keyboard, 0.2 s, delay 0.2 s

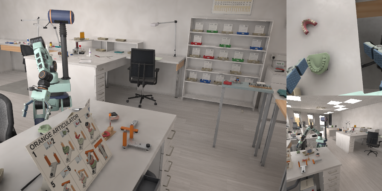R -646 605 1273, -8 82 -57, -99 -1 13, 138. Base. Camera 701, 2 32 95, 100 -5 0

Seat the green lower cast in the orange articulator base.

> d27 w8 e1 x40
